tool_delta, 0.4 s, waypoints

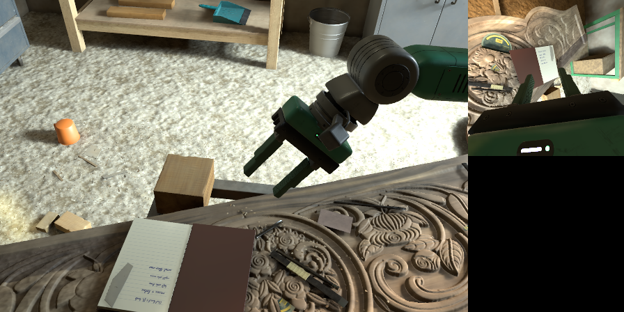R 53 455 449, -64 75 -17, -77 -63 12, 50. Camera 1476, 1 67 74, 100 -1 0

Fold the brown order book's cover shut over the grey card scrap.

R478435577
